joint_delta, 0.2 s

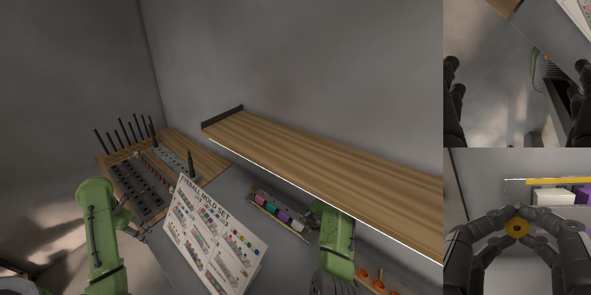R joints 22 -6 65 55 117 151 44, 486 -364 87, 0 0 -100, 63 78 0, 1, tips 19 -8 145, 18 9 145, -18 9 145, -18 -9 145. L joints 32 -39 95 62 75 -165 133, 369 380 136, 0 0 -100, 0 -100 0, 126, tips 18 74 147, 18 -74 147, -18 -74 147, -18 74 147. Torso joints 733. Base. Camera 119 7 745, 80 6 -59, 7 -100 0

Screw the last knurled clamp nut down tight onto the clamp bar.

R500505490507491509771499t500503499i500497499m500496499r500503499 L500499504497501499502500 T499 B500500500
